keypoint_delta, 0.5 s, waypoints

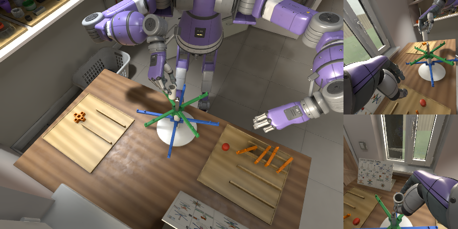R -8 581 458, 47 84 -27, -48 -2 -88, 14, tips 15 25 124, 15 64 125, 7 45 63, -10 42 56. L 306 601 325, -18 97 19, 93 11 34, 24, tips 15 -28 124, 24 -66 125, 6 -66 125, -10 -40 66. Base. Camera 918, -1 86 51, 100 1 0

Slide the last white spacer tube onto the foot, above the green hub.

R520502504493500488507500512t501515496i502485495m500500500r500500500 L500500500505501501497500498t500501500i500500500m500500500r500499500 B500500500
